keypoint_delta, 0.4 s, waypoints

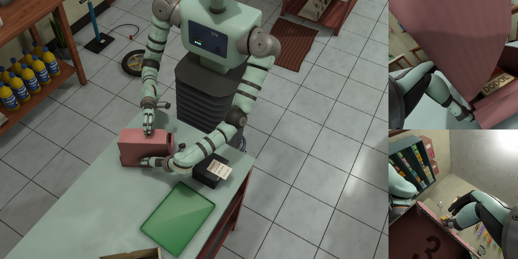R -160 1149 833, -2 49 -87, -2 -87 -49, 19, tips 13 24 105, 17 55 105, 3 55 105. L -146 1327 800, -14 90 41, 99 15 1, 81, tips 13 19 98, 18 -98 99, 3 -98 100. Base. Camera 2180, 1 80 59, 100 -2 0

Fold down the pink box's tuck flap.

R498478473501561561499543515t500486499i500506500m500507500 L500501500499499499499499498t501500500i501500501m500500500 B500500500
